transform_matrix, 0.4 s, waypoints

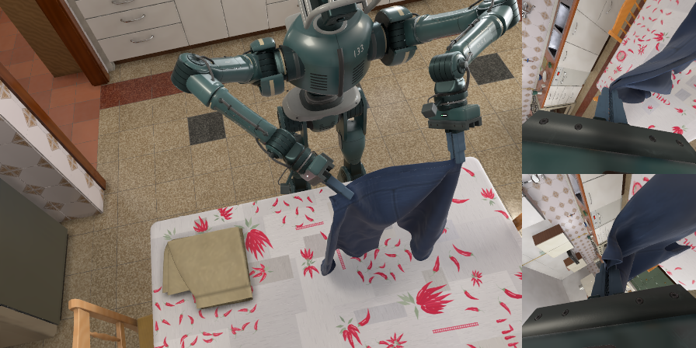R 562 -122 499, 68 62 -38, -41 -11 -91, 3. L 575 135 573, 71 -1 -71, -68 -28 -68, 3. Base. Camera 997 -340 1404, -52 2 -85, 22 97 -11
right matrix: 0.606 -0.411 0.681 0.562 -0.774 -0.109 0.623 -0.122 -0.182 -0.905 -0.384 0.499; gripper: 0.003
left matrix: 0.192 -0.681 0.707 0.575 -0.960 -0.279 -0.008 0.135 0.203 -0.677 -0.707 0.573; gripper: 0.003
base: 0.000 0.000 0.000

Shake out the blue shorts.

right matrix: 0.505 -0.486 0.713 0.566 -0.857 -0.179 0.484 -0.135 -0.107 -0.855 -0.507 0.519; gripper: 0.001
left matrix: 0.061 -0.702 0.709 0.574 -0.989 -0.137 -0.051 0.142 0.133 -0.699 -0.703 0.568; gripper: 0.006
